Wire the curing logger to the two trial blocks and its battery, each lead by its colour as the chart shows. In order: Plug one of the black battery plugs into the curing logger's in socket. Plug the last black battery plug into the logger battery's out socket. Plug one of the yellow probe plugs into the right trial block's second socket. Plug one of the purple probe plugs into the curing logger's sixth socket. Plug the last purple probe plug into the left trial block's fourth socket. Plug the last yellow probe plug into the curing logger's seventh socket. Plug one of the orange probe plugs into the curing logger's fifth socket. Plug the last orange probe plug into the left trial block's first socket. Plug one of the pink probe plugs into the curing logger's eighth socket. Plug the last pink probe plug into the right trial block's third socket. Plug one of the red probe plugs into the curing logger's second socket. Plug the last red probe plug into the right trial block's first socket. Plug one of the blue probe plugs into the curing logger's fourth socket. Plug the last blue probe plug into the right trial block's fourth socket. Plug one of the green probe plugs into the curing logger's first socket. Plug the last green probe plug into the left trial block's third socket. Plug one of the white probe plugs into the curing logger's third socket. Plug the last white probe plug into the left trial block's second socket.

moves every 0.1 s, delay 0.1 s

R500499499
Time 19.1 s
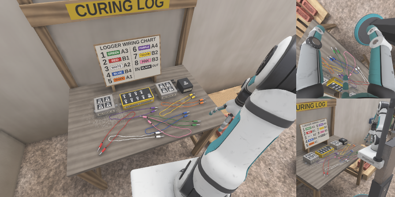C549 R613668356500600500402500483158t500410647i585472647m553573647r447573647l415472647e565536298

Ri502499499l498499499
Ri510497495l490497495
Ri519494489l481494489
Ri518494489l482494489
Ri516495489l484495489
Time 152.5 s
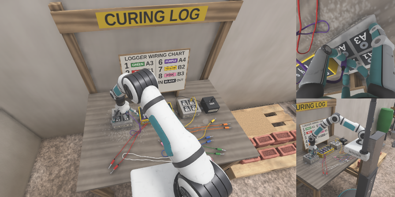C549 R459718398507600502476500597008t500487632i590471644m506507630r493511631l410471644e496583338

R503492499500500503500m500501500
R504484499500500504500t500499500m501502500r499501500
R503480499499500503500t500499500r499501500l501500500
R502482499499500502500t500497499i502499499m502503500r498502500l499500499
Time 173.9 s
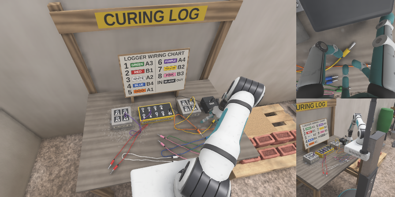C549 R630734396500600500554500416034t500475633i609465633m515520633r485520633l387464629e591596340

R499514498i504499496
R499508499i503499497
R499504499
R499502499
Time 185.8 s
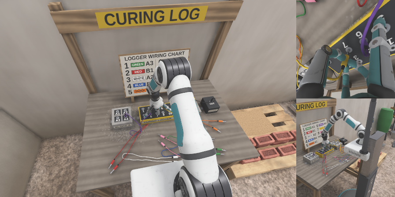C549 R521719408518598502490500599010t500487632i600467640m507511632r492512632l401468641e524577347

R497503498500500504500
R498504498500501504500
hold
hold
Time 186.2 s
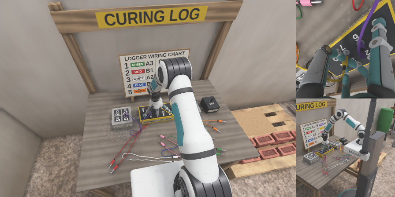C549 R519721408512599502490500600010t500487632i600467640m507510632r493512632l401468641e525577347

hold
hold
R502503499500500502500
R502505499499500504500t500510493i501500499m495494494r505492494l498499498
R502506499499500505500t500513490m493491491r506489491
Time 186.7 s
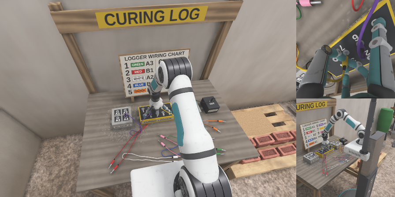C549 R519721408511599502490499600010t500487632i600467640m507510631r493512631l401468641e525577347

R502506499500500504500t500510493i501500500m495493494r505492494l498499499
R502503500500500503500t500503497m498498498r502498498l498500499
R501499499500500503500t500499500m500501500r500501500l498500499
R502492499500500503500r499501501
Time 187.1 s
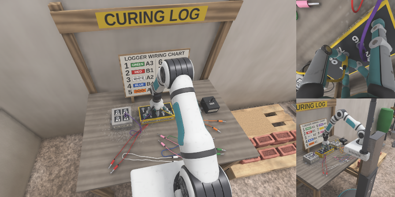C549 R519723408506600501490500600009t500487632i599468641m507510631r493511631l402468641e527578348

R502484499500500503500t500499500i500500501m501501500r499501500
R502481499500500503500t500499499m501501500r499501500
R501482499499500503500t500497499i499500500m502502500r498503500
R501489499t500497500i502499499m502503500r498502500l498499498
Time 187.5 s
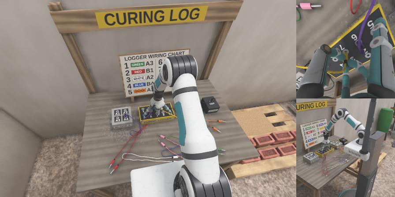C549 R519718407501600501490499600013t500485632i600468640m508511631r492512631l401468641e529574346

Ri508497494m502503501r498502501l494497495
Rt500499501i508497494l495498496
Rt500501501i513496489m500499501r500499501l486495488
Rt500504501m498497501r502496501
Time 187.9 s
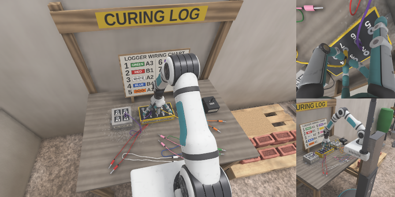C549 R519715407500600500490500600019t500482632i604466637m510514632r490515632l400468640e529572345

Rt500505500m497496500
Rt500505500m497496500r503496500
Rt500505500m497496500r503496500
Rt500505500m497496500r503496500
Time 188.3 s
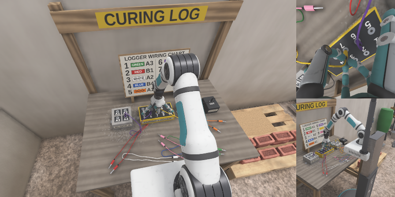C549 R519715407500600500490500600011t500487633i612464630m508511633r492511633l392465633e529572345

Rt500505500m497496500r503495500
Rt500505500m496495501r504495500
R501500499t500500499r505494501
R501504499t500504497m497496496r504496496l496499496
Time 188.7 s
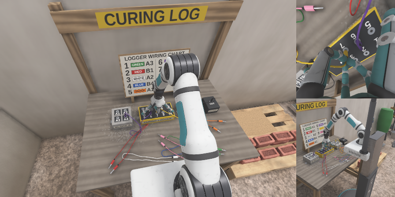C549 R519715408500600500490500600002t500492634i613463629m506507634r494507635l392465633e529572345

R501508499t500506496i497501503m496496495r504496495l497499498
R501510499i495501504r504497495l498500498
R501512498t500507496l499500499
R501513499i496501503m495495496r505495495l502501502
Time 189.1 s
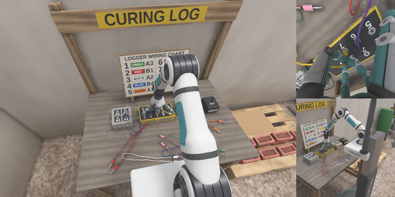C549 R519716408500600500490500600001t500491633i612464630m506506634r494506634l391464632e529574346

R501513499t500507495i496501503m495495495l505501504
R501513499
R501516499t500509495i496502503m494494495r506494494l502500501
R501516499t500510495i497502503m494494495l502501502
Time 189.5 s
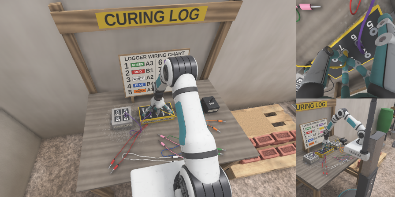C549 R519719409500600500490500600002t500491633i605465635m506506633r494506633l394465635e529576348

Rt500511494i497501503l503501502
Rt500512493i497501502m494492494r507492494
Ri498500501l501501501
R501511498i500500499r507492493l501500501
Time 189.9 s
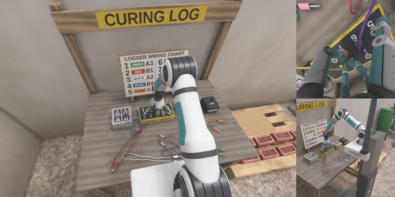C549 R519720409500600500490500600003t500490633i601467639m506507633r494507633l398467638e529576349

R501507498t500507495i504499497m496496496r504496495l498500499
R501503498t500498498i509497494m502503498r499503498l494498495
R501500499t500492499i509497493m505508499r495508499l492498494
R501494499t500490500i508497493m506509500r495509500l493498494
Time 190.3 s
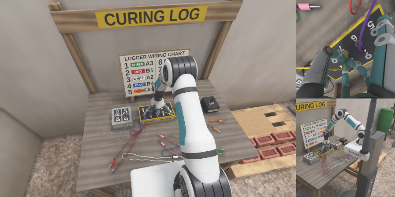C549 R519720408500600499490501600005t500489632i607465634m506508631r493508632l394466635e529576347

R501480498t500492501l495498495
R502466498t500499501m501502501r499502501
R503455499501501500500t500498501i501500499m502502501r498502501l497499497
R507450499500504500500t500495500m503504500r496505500l496499496
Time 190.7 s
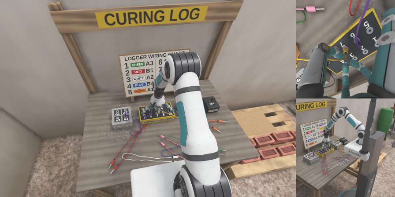C549 R519710407500600500490500600022t500481633i612463629m511515632r489515633l390464632e530570344

R525460497500513500500t500491500m505507500r495507500
R545477496500523500500r496506500
R556493496499530500500
R557501496499534500500
